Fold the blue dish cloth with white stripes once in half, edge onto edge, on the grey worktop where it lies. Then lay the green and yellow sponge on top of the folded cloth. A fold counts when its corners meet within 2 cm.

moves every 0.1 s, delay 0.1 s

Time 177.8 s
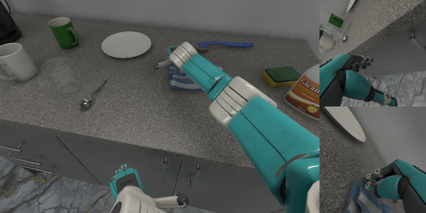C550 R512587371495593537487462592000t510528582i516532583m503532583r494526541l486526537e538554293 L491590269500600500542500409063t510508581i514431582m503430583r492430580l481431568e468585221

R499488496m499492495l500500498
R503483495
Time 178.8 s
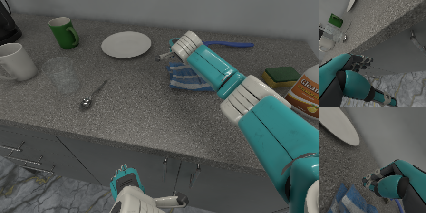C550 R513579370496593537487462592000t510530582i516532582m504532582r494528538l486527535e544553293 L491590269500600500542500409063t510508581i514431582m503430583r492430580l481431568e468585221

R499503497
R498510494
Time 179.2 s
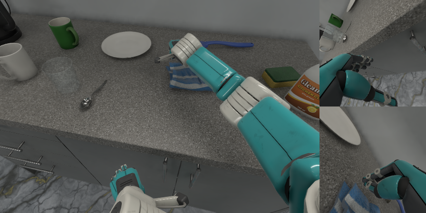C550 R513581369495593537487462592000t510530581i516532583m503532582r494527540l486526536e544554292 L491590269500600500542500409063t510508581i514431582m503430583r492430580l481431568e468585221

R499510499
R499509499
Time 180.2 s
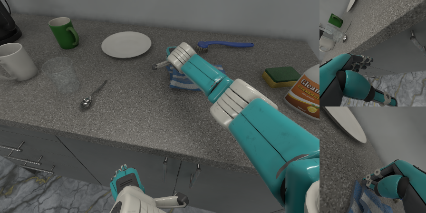C550 R511585370496593537487462592000t510533581i516530582m503530582r494527538l486527535e540555292 L492590269500600500542500409063t510508581i514431582m503430583r492430580l481431568e468585221

R506483494t502514493
R503491496
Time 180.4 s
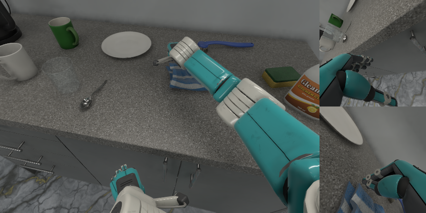C550 R512581369496593537487462592000t510533581i516530582m504530582r494528537l485527534e543554292 L492590269500600500542500409063t510508581i514431582m503430583r492430580l481431568e468585221

Rt501505498i499498499m500497498r499500499
Rt499499500i500501500m500500499r500500501
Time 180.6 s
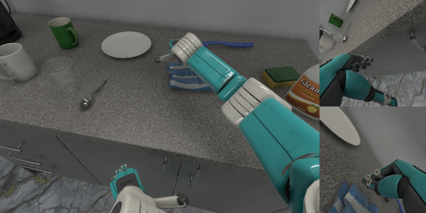C550 R513579369495593537487462592000t510533581i516530582m504530582r494528537l485527534e544554292 L491590269500600500542500409063t510508581i514431582m503430583r492430580l481431568e467585221

Rr500499502l501499502
Rt499502499i500499500m499498499r500499503
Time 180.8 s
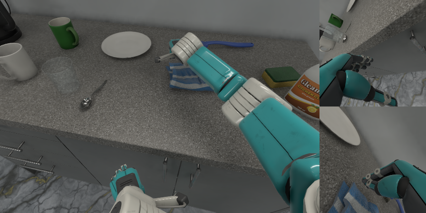C550 R513579369496593537487462592000t510532581i516531582m504531582r493528537l485527534e545554292 L491590269500600500542500409063t510508581i514431582m503430583r492430580l481431568e467585221

R500500497t499502499
R500506496m500498500l500500501
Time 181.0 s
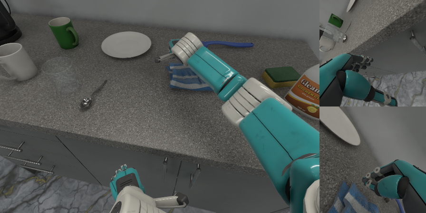C550 R513579369495593537487462592000t510532581i516532582m504532582r494528539l486527535e545554292 L491590269500600500542500409063t510508581i514431582m503430583r492430580l481431568e468585221

R500512494t499500500m500499500
R499514495i500499500
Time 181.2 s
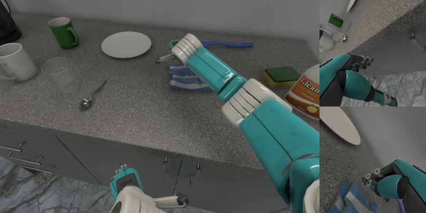C550 R513581369496593537487462592000t510532581i517532582m503531582r493527540l486526536e545555292 L491590269500600500542500409063t510508581i514431582m503430583r492430580l481431568e467585221

R499512498r500500501l500500501
R499510500
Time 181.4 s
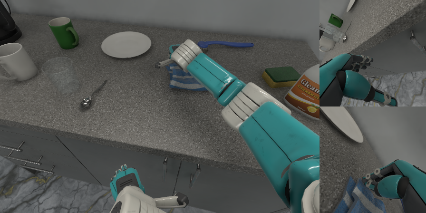C550 R513584368495593537487462592000t510532581i517531582m503531583r493527540l486526536e544556291 L491590269500600500542500409063t510508581i514431582m503430583r492430580l481431568e467585221

R498507500t499502499i499497499m500498499
R497503501t500508496i497495498m500495497
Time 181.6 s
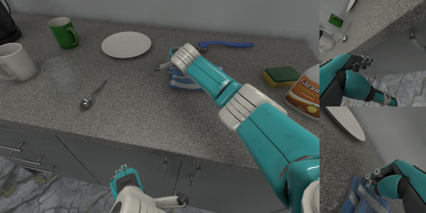C550 R513586368495593537487462592000t510532581i517531582m503531583r493527541l486526537e543557291 L491590269500600500542500409063t510508581i514431582m503430583r492430580l481431568e467585221

R496501502t501514492i496492496m500492495r500500499l500500499
R496500502t502514493r500500498
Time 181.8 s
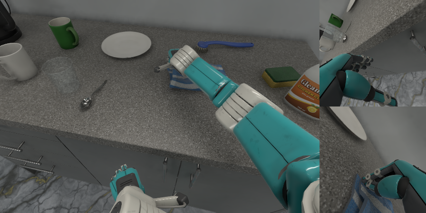C550 R513587369495593537488462592000t510532581i517530582m503530582r493527541l486526537e542556292 L491590269500600500542500409063t510508581i514431582m503430583r492430580l481431568e467585221

R496499502i497492496l501500498
R497498502t503513494r500500498
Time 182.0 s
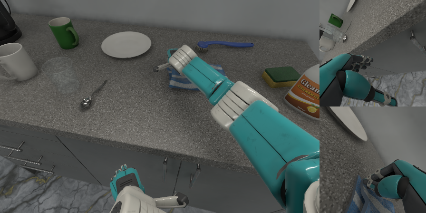C550 R512588370496593537487462592000t509534580i514530582m503530582r493527540l486526537e539556292 L491590269500600500542500409063t510508581i514431582m503430583r492430580l481431568e467585221

R497497501
R499490498m499492495r500500498l500500499
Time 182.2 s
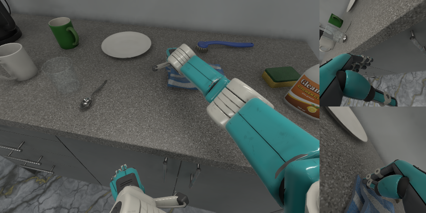C550 R511588371496593537487462592000t510534580i515530582m504530582r493527539l486526536e537554293 L491590269500600500542500409063t510508581i514431582m503430583r492430580l481431568e468585221

R502483495r500501499
R506479491r500501499
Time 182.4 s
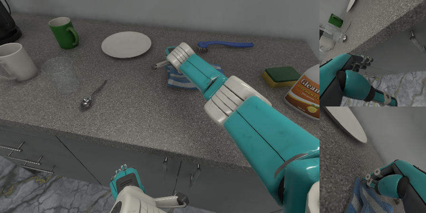C550 R511586371496593537487462592000t511535580i516529582m504531583r494527538l486526535e537554293 L492590269500600500542500409063t510508581i514431582m503430583r492430580l481431568e468585221

R508481489t501512494l500501499
R506488492
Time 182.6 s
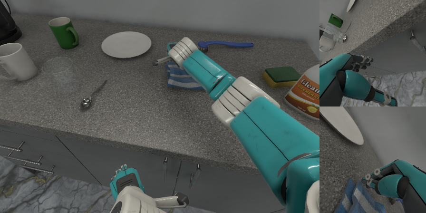C550 R512583371496593537487462592000t511535580i516529582m504531583r494528538l486526534e541554293 L492590269500600500542500409063t510508581i514431582m503430583r492430580l481431568e468585221

R502495495t500501500i498500500m500498499l500501500
Rt499497501i499501500m500500499r500499502l500500502
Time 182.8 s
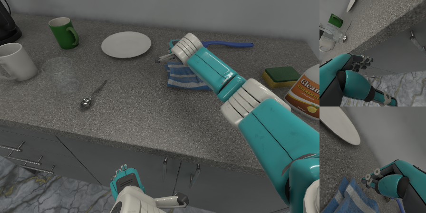C550 R513579369495593537487462592000t511535580i516530582m504531583r494528537l486527534e544555292 L491590269500600500542500409063t510508581i514431582m503430583r492430580l481431568e467585221

R499499498t498496501i500501500r500499503l500499503
Rt498499500i500499499r500499504
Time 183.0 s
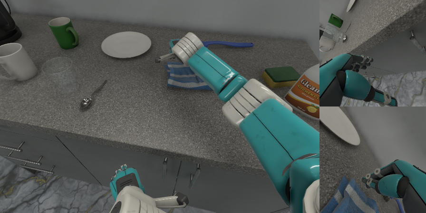C550 R513579369495593537488462592000t511534581i516532583m504531583r494528538l486527534e545555292 L491590269500600500542500409063t510508581i514431582m503430583r492430580l481431568e467585221

Rt499500499i500498499m499498499r500500501
R508496496499501498500t498499500i500499500m499499500r500500501
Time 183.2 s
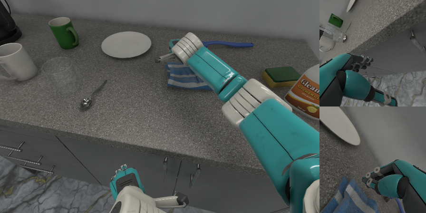C550 R513579369496593537487462592000t511534580i517532582m504532582r494527540l486526536e545555292 L491590269500600500542500409063t510508581i514431582m503430583r492430580l481431568e468585221

R519493493498502494500t498495501i500501501m500502500r500500502l501500502e514494500
R532490491496503491500t498486502i501510502m500511501r500499503
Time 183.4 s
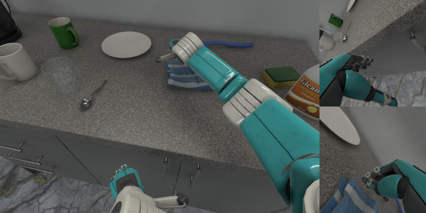C550 R515579368497593537488463592000t511534580i517531582m503531582r494527540l486526537e546554292 L491590269500600500542500409063t510508581i514431582m503430583r492430580l481431568e468585221

R541487489495504489500t498487501i501509501m501509501l500499502
R545488487495504488500t498482501i501512501m501514501l500500501
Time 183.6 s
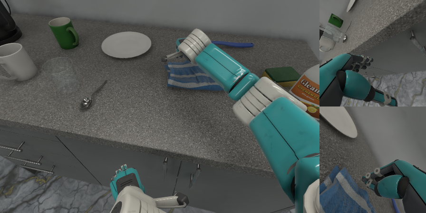C550 R521577367504594534487466593000t510532580i517534583m503533582r494527542l486526538e551553292 L492591269500600500542500409063t510508581i514431582m503430583r492430580l481431568e468585221

R546490487495504488500t500493500i500506499m501505500
R545493488494504487500t500489501i500513500m500510500
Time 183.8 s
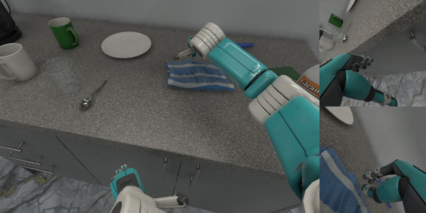C550 R531575365513594531487471595008t509521581i517539584m504541583r494526543l486526539e557551290 L491591269500600500542500409063t510508581i514431582m503430583r492430580l481431568e467585221

R544496488493505486500t501497501i499507499m500504500
R545498488493505485500t501490500i499512499m500510500
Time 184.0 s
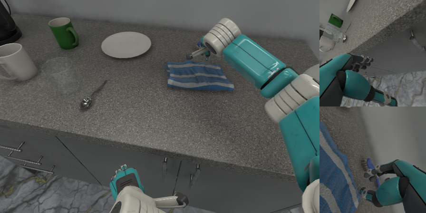C550 R541573363522594526488476596018t509517582i517543584m504545583r494526543l486526539e562549289 L491591269500600500542500409063t510508581i514431582m503430583r492430580l481431568e467585221

R547499488494505485500t501498500i498503499m500503500
R548500488494504485500t501490500i499509499m500509500
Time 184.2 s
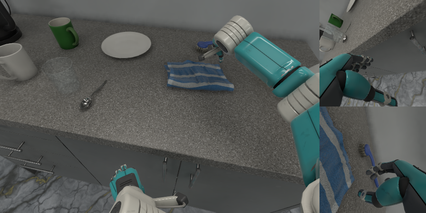C550 R551573360534592520489482598027t509513582i517550584m504550583r494526543l486526539e566547287 L491591269500600500542500409063t510508581i514431582m503430583r492430580l481431568e467585221

R548500487494504486500t500497500i499500499m500502499
R548500487494505486500t500489500i500511500m500511500
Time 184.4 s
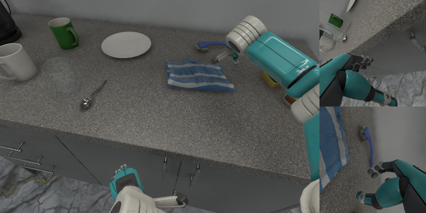C550 R562573358544588515490488599034t510509582i516553583m504553583r494526543l486526539e570546285 L491591269500600500542500409063t510508581i514431582m503430583r492430580l481431568e467585221

R547500488494505486500t500495500i500504500m500502500
R539500490495504488500t500491500i500510500m500509500
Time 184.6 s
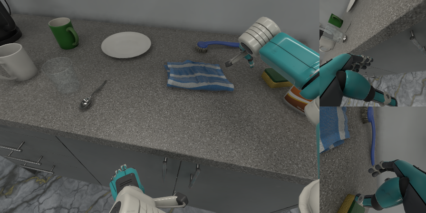C550 R573573356553584510493493600042t510505582i516556583m504557583r494526543l486526539e573544283 L491591269500600500542500409063t510508581i514431582m503430583r492430580l481431568e467585221

R528500492496503492500
R516500494498502495500
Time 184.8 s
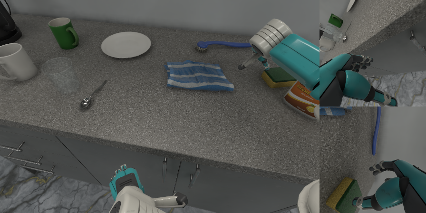C550 R582573354561579505495498600051t510500582i516562583m504561583r494526543l486526539e575543282 L491591269500600500542500409063t510508581i514431582m503430583r492430580l481431568e467585221

hold
hold
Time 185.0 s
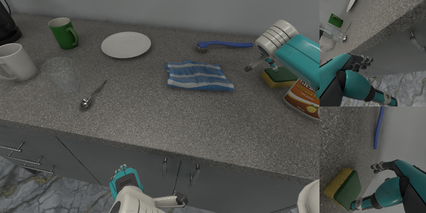C550 R586574353564577502497500600059t510496582i516566583m504565583r494526543l486526539e575543282 L491591269500600500542500409063t510508581i514431582m503430583r492430580l481431568e467585221

hold
hold
hold
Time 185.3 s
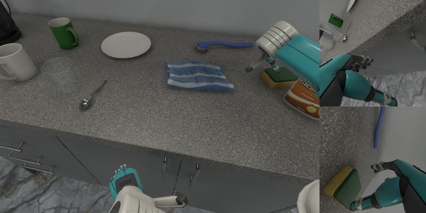C550 R586574353565576502497500600060t510496582i516566583m504566583r494526543l486526539e575543281 L491591269500600500542500409063t510508581i514431582m503430583r492430580l481431568e467585221

hold
R499499499
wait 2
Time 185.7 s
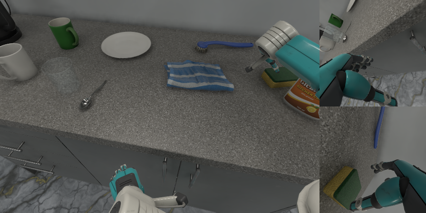C550 R586574353565576502497500600060t510496582i516566583m504566583r494526543l486526539e575543282 L491591269500600500542500409063t510508581i514431582m503430583r492430580l481431568e467585221

hold
Rt500499500i500502499
Rt500493498i500508496m500505498r500499504l500499502
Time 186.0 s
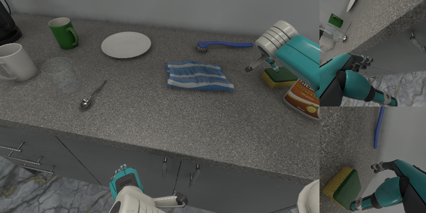C550 R586574353565576502497500600060t510496582i516566583m504566583r494526543l486526539e575543282 L491591269500600500542500409063t510508581i514431582m503430583r492430580l481431568e467585221

Rt500486493i499516491m499513494r498510524l500500513
Rt500483490i498518489m499518491r497538532l497518528
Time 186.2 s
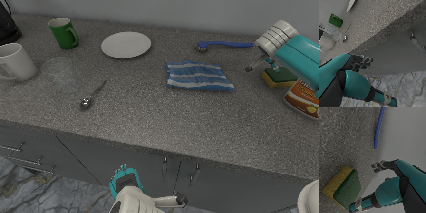C550 R586574353565576502497500600063t510492581i516571581m504569582r494525546l486525541e575543282 L491591269500600500542500409063t510508581i514431582m503430583r492430580l481431568e467585221

Rt499486489i498514490m499514492r497557520l493546522
Rt500492493m499510493r499551502l492554503
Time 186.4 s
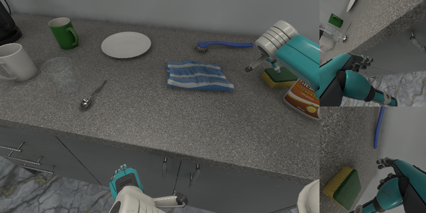C550 R586574353565576502497500600063t510481575i514583574m504581576r491546574l485532562e575543282 L491591269500600500542500409063t510508581i514431582m503430583r492430580l481431568e467585221

Rr501528492l495538490
Rr501511494l500516489
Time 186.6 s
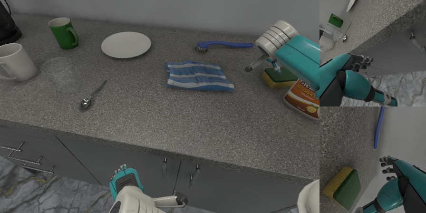C550 R586574353565576502497500600063t509476570i514587570m503586572r491581572l479573564e575543282 L491591269500600500542500409063t510508581i514431582m503430583r492430580l481431568e467585221

Ri500497502m500498502r501500500l502503497
R504504498t500504504i500495505m500495504r500497503
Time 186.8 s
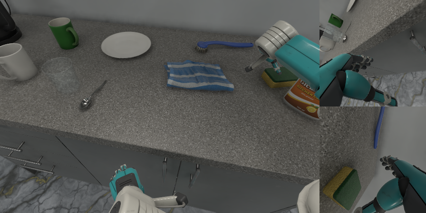C550 R586574353565576502497500600063t510476570i513588570m503587571r491586569l479580558e575543282 L491591269500600500542500409063t510508581i514431582m503430583r492430580l481431568e467585221

R510511498t500505505i500493506m500493506r500496504l502497503
R514516497t500509507m500495504r500496504l501496504
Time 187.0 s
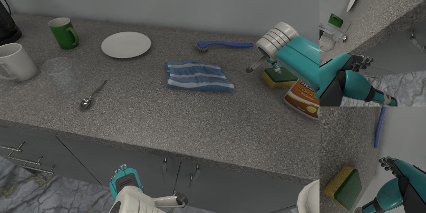C550 R588575353565576502497500600063t510477572i513585573m503584574r492584571l480580558e575543282 L491591269500600500542500409063t510508581i514431582m503430583r492430580l481431568e467585221

R515517497t500504503i500493504m500495503r500495503
R513516498t500501500m500495503r500494504l500497503
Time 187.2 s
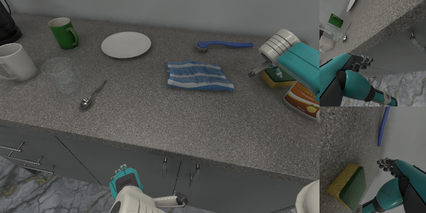C550 R591579353565576502497500600063t510482576i513581576m503581577r492582574l481577561e575544281 L491591269500600500542500409063t510508581i514431582m503430583r492430580l481431568e467585221

R512514498t500500499i500496503l500497502
R511513498t500501501
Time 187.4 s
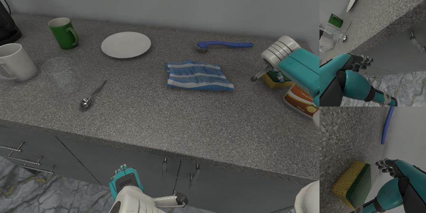C550 R594583353564576502497500600063t510483576i513577578m503578578r492578576l481576562e574545281 L491591269500600500542500409063t510508581i514431582m503430583r492430580l481431568e467585221

R510511498t500503502
R506507498t500503502i500498500m500499500
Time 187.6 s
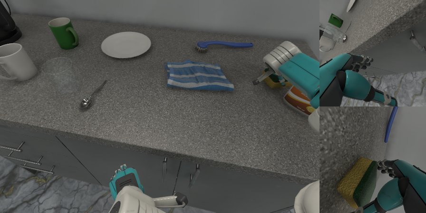C550 R596585353565576502497500600063t510483576i513577579m503576579r492577577l481574563e574546282 L491591269500600500542500409063t510508581i514431582m503430583r492430580l481431568e467585221

Rt500499499i501501499l500500501
Rt501501500i501500499
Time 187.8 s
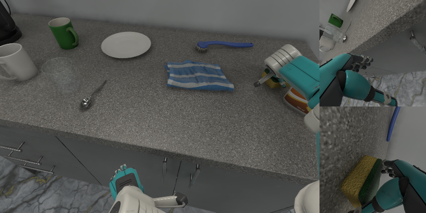C550 R598587353565576502497500600063t510485578i513575579m503576579r492577577l481574563e573547282 L491591269500600500542500409063t510508581i514431582m503430583r492430580l481431568e467585221

Rt500501500i500498501m500498501r500497502l500498502
Rt500511505i500488504m500489503r500487503l501490506
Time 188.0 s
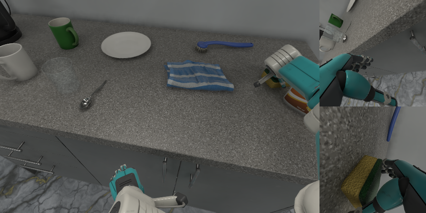C550 R598587353565576502497500600063t510485577i514576578m503575579r492576577l481574564e573547282 L491591269500600500542500409063t510508581i514431582m503430583r492430580l481431568e467585221

Ri500490504m500489503r500487503l501493505
Rt500509503i500491502m500490502r500490501
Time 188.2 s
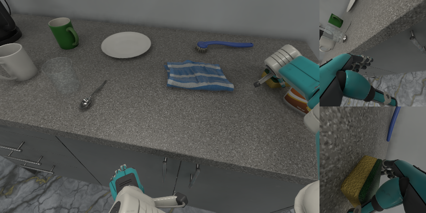C550 R598587353565576502497500600063t510487579i514572580m503572581r492572579l481571566e573547282 L491591269500600500542500409063t510508581i514431582m503430583r492430580l481431568e467585221

Rt500509501i500494501m500494501
Rt500502500i500495501m500498500r500494500l500493503
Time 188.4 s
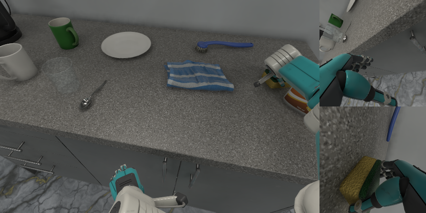C550 R598587353565576502497500600061t510494581i514565582m503565582r492564580l482566569e573547282 L491591269500600500542500409063t510508581i514431582m503430583r492430580l481431568e467585221

Ri500496501
Rt500501501
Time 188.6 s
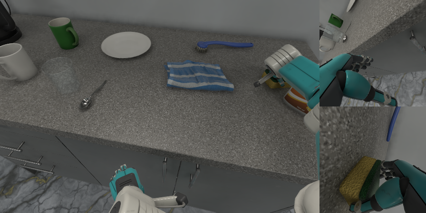C550 R598587353565576502497500600059t510494581i514564582m503563582r491562580l482563570e573547282 L491591269500600500542500409063t510508581i514431582m503430583r492430580l481431568e467585221

Rt500506502i500492500m500496500r500493500l500495501
Rl500495501
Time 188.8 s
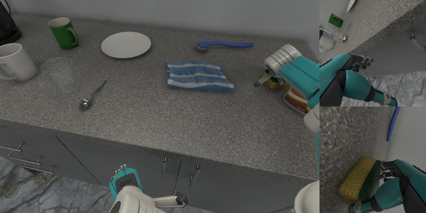C550 R598587353565576502497500600060t510493581i514563583m503563582r491561580l482560572e573547282 L491591269500600500542500409063t510508581i514431582m503430583r492430580l481431568e467585221

hold
Rt500506501m500498500r501495500l500498500
